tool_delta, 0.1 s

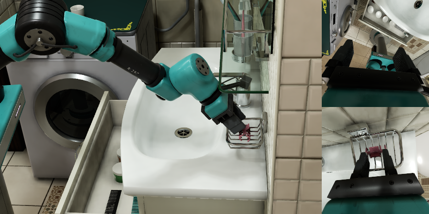R 148 800 1171, 61 79 -7, -12 1 -99, 33. L -145 523 1757, 0 100 0, 19 0 -98, 94. Camera 1249, -4 53 85, 100 7 0

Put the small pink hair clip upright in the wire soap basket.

R496499473 L500500500
